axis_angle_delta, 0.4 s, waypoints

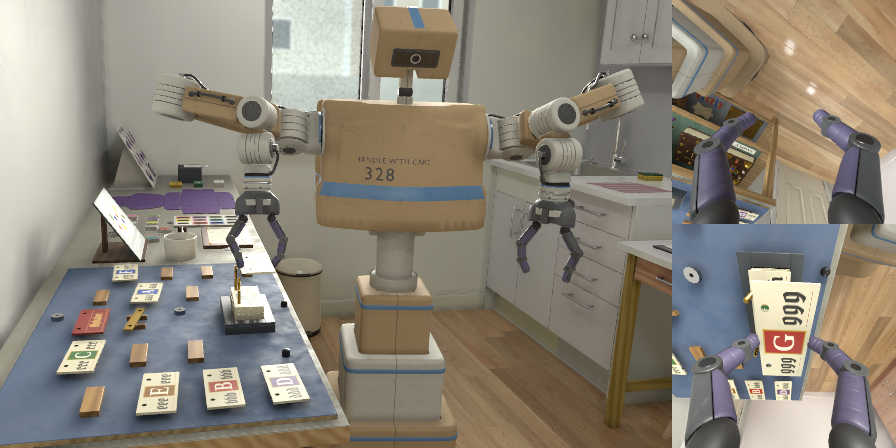R 307 -340 137, 17 3 -99, -17 99 0, 54, tips 0 -36 146, 0 34 146. L 388 246 151, 0 0 -100, 71 71 0, 68, tips 0 43 146, 0 -42 147. Base. Camera 1603 -265 518, -97 7 -22, 6 100 3

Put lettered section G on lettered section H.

right position: 0.4 -2.2 -1.5; gripper: 3.9; thumb: 0.0 0.6 -0.1; index: 0.0 -1.1 -0.2
left position: 0.0 0.0 0.0; gripper: 6.8; thumb: 0.0 0.0 0.0; index: 0.0 -0.1 0.0
base: 0.0 0.0 0.0
